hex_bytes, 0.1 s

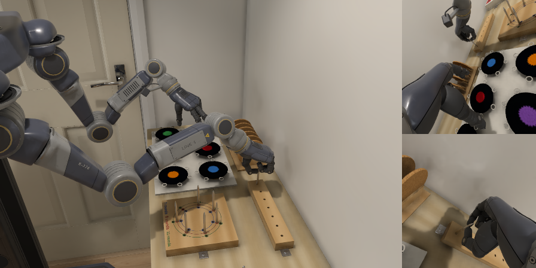R 168 632 828, 9 100 1, 98 -9 15, 0, tips 17 35 106, 19 54 108, 7 44 74, -10 40 66, -21 39 59. L -47 574 1044, 19 98 2, -79 14 59, 96, tips 15 12 123, 23 -106 124, 6 -106 125, -10 -40 66, -21 -39 60. Base. Camera 704, -1 50 86, 100 3 0

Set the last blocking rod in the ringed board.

800800800800800800FE68008008008008008008008007F38008007F38008007F3800800800800800800000800800800800800800800800800800800800800800800800800800
